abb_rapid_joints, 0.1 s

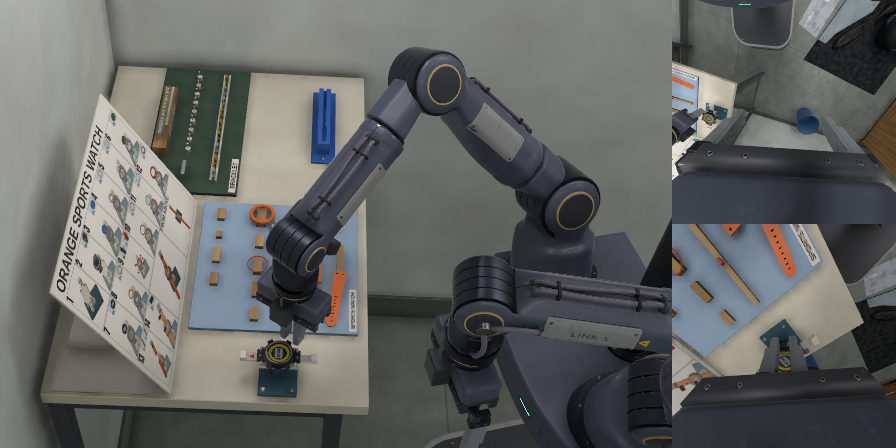R joints -4 45 15 84 -35 63 -9, 531 -113 75, 0 -1 -100, -68 73 0, 13. L joints -20 8 0 86 -19 93 19, 400 198 321, 0 0 -100, 0 100 0, 110. Torso joints 540. Base. Camera 763 766 1384, -21 -63 -75, -97 25 6
T_ROB_R: MoveAbsJ [-4.0,45.1,15.3,83.6,-34.6,62.9,-8.7], vmax, fine, tool0;
T_ROB_R: g_MoveTo 13.2;
T_ROB_L: MoveAbsJ [-19.7,7.8,-0.5,86.3,-18.8,92.6,19.5], vmax, fine, tool0;
T_ROB_L: g_MoveTo 110.0;
Set_torso [540.4];
Set_base [0.0,0.0,0.0];

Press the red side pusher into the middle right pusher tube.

T_ROB_R: MoveAbsJ [-3.5,42.1,14.6,84.1,-32.9,64.4,-6.1], vmax, fine, tool0;
Set_base [-0.1,-0.1,0.0];
